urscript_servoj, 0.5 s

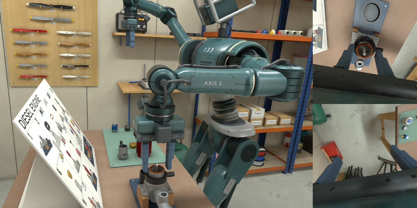R joints -18 135 41 99 135 -95 35, 387 -277 368, 0 0 -100, 0 100 0, 110. L joints 88 72 -88 82 89 -90 99, 461 485 108, -1 0 -100, -100 1 1, 48. Torso joints 430. Base. Camera 630 991 403, -29 -92 -26, -96 29 5
servoj([-0.3155, 2.3636, 0.7142, 1.7328, 2.3513, -1.6610, 0.6149]) # right
rq_move(0) # right
servoj([1.5277, 1.2616, -1.5285, 1.4361, 1.5618, -1.5762, 1.7338]) # left
rq_move(145) # left
set_torso([0.430])
set_base([0.000, 0.000, 0.0000])

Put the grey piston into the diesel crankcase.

servoj([1.5385, 1.2234, -1.4918, 1.6143, 1.5659, -1.6242, 1.8005]) # left
set_base([0.000, 0.000, 0.0001])
